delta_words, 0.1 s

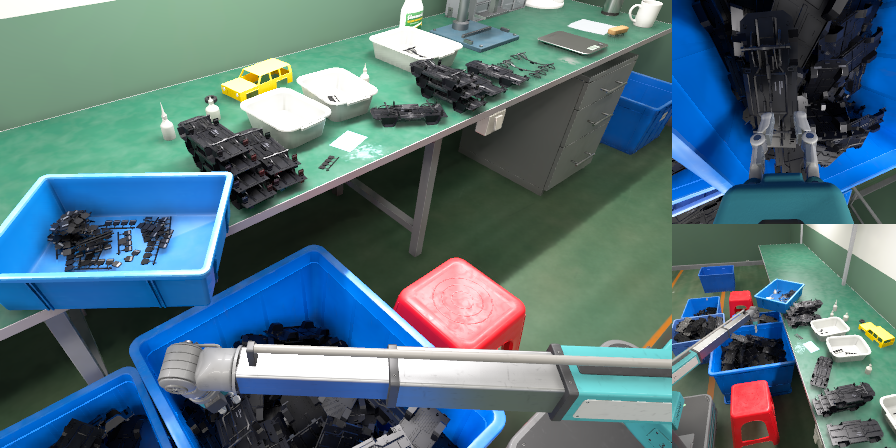R -220 893 455, 24 96 16, 82 -29 50, 22. Camera 1361, 0 66 75, 100 0 0

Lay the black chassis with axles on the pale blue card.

R left 5 up 2 near 1 tipaway 1 tipright 2
